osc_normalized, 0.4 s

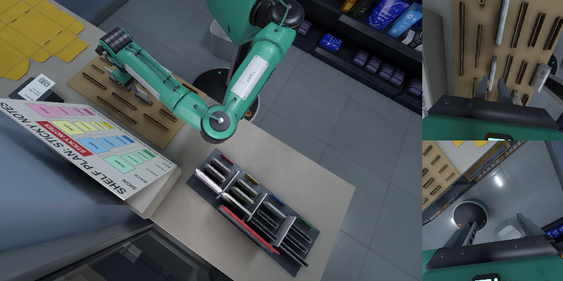R 377 -441 339, 0 1 -100, 0 -100 -1, 110. L 565 92 111, 0 0 -100, -90 -43 0, 24. Base. Camera 592 595 795, -23 -24 -94, -86 51 8

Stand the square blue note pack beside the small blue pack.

[0.000, 0.000, 0.000, 0.000, 0.000, 0.000, -1.00, 0.002, -0.009, -0.004, 0.003, 0.003, 0.014, 0.57, 0.000, 0.000, 0.000]
